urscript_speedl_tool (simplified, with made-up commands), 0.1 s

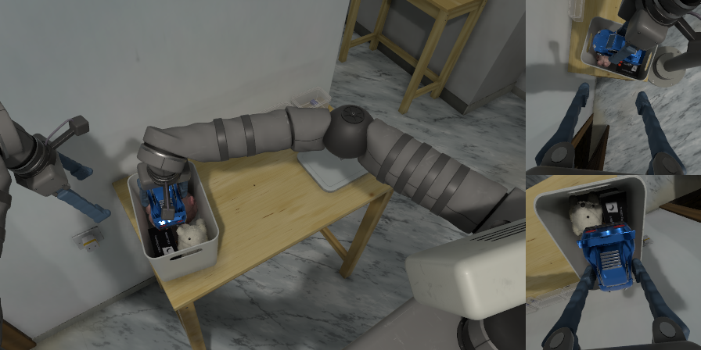R -201 775 538, -20 94 27, -92 -9 -37, 73. L -316 666 460, 24 94 25, 50 9 -86, 95. Camera 993, 3 79 61, 100 -4 0

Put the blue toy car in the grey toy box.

right: speedl(in_tool([0.021, -0.003, 0.063, 0.00, 0.00, 0.00]), a=5)
right: rq_move(124)
left: speedl(in_tool([0.000, 0.000, 0.000, 0.00, 0.00, 0.00]), a=5)
left: rq_move(60)
